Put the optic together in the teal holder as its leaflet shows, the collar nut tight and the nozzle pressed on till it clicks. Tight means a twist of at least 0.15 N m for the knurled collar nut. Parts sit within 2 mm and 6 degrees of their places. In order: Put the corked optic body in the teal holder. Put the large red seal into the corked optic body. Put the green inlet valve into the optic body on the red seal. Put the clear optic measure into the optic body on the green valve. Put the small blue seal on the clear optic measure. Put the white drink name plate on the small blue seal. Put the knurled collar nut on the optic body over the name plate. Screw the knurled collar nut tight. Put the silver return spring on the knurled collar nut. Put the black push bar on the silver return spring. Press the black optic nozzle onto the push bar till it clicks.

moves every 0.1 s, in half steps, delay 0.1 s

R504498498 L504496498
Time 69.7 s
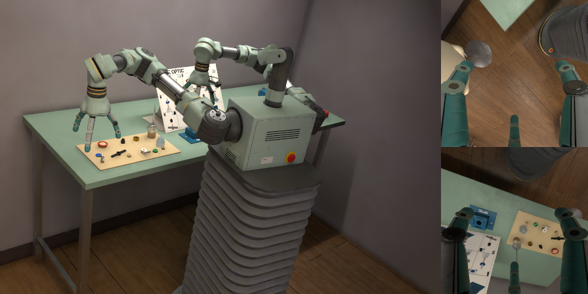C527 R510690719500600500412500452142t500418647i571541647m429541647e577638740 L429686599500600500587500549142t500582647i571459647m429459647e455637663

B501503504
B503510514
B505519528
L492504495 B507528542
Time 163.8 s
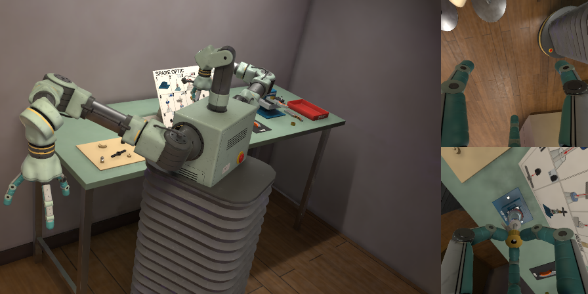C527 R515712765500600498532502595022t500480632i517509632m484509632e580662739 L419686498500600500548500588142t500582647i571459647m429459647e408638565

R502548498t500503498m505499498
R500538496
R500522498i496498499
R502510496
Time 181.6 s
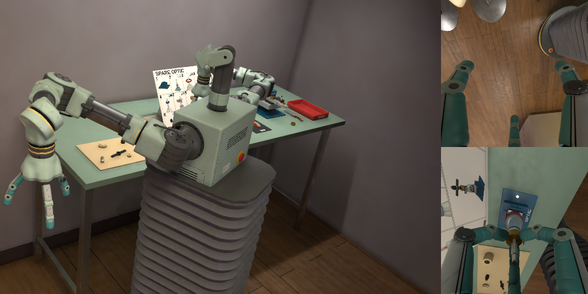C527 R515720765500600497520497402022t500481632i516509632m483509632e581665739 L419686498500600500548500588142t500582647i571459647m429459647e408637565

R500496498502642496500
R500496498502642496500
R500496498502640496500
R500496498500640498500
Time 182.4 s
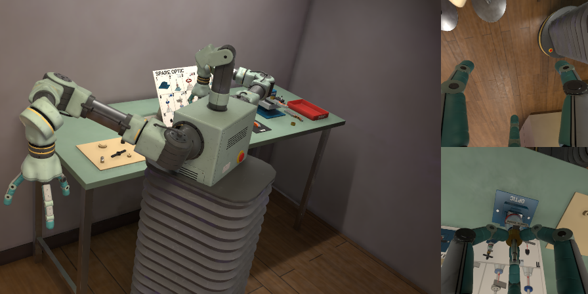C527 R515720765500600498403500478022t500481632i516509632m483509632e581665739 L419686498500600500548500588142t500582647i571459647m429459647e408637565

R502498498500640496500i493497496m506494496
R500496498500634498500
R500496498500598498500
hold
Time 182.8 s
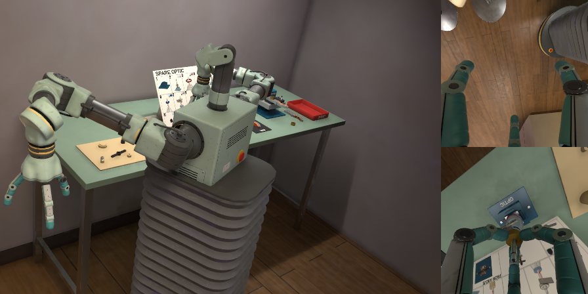C527 R515720765501600497414502550022t500481632i516509632m483509632e580665739 L419686498500600500548500588142t500582647i571459647m429459647e408637565

hold
R502496496502508500500
hold
hold
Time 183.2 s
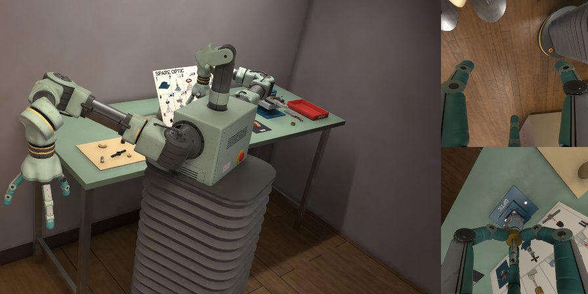C527 R515720765500600498423502564022t500481632i516509632m483509632e580665739 L419686498500600500548500588142t500582647i571459647m429459647e408637565

R502496498500500500500
hold
hold
Rt500503499i495497497m505496497
R500496498500494500500t500501500i498499499m502499499
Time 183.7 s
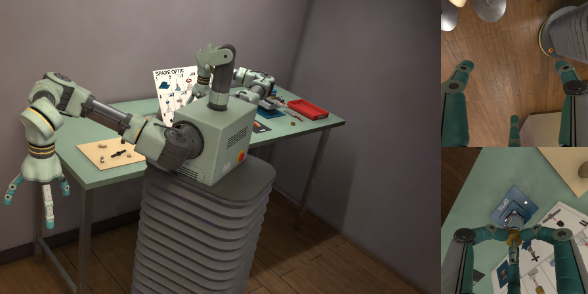C527 R515720765500600498423502564022t500481632i516509632m483509632e580665739 L419686498500600500548500588142t500582647i571459647m429459647e408637565

R500496498500476502500t500499500i501500500m499500500
R500496498500454502500t500498500i502501500m498501500
R502498498500418502500t500497500i503502500m497502500
R502498496500388502500t500497500
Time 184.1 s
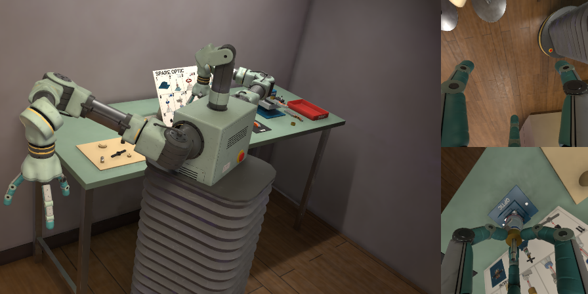C527 R515720765500600497411501546026t500478632i518510633m481510632e580665739 L419686498500600500548500588142t500582647i571459647m429459647e408637565

R502498496500368502500
R500496498500360504500i502502500m499501500
R500496498500356504500
R500496498500354504500
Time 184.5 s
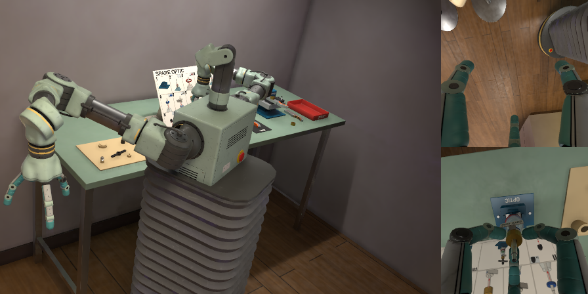C527 R515720765500600497403500474031t500476632i520512633m479511632e580665739 L419686498500600500548500588142t500582647i571459647m429459647e408637565

R500498498500354504500
R502498498500354504500m500501500
R502498498500354504500
R502496498500354504500
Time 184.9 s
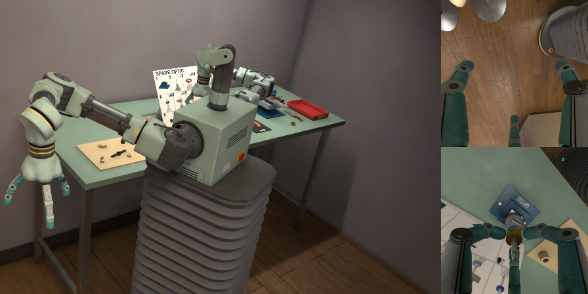C527 R515720765500600497452498413032t500476632i521512633m479512632e580665739 L419686498500600500548500588142t500582647i571459647m429459647e408637565

R502496498500354504500
R502496498500354504500
R500498498500354504500
R500498498500354504500
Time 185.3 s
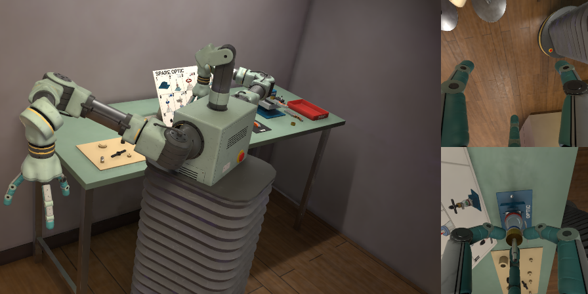C527 R515720765500600497529497404032t500476632i521512633m479512633e580665739 L419686498500600500548500588142t500582647i571459647m429459647e408637565

R500498498502354504500
R502496498502354504500
R502496496500354504500
R502496496500354504500
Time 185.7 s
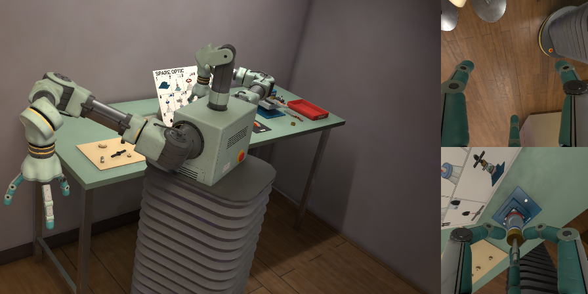C527 R515720765500600498589499455032t500476632i521512633m479512633e581665739 L419686498500600500548500588142t500582647i571459647m429459647e408637565

R502498498500354504500
R500498498500354504500
R500498498500354504500
R500496498500354504500
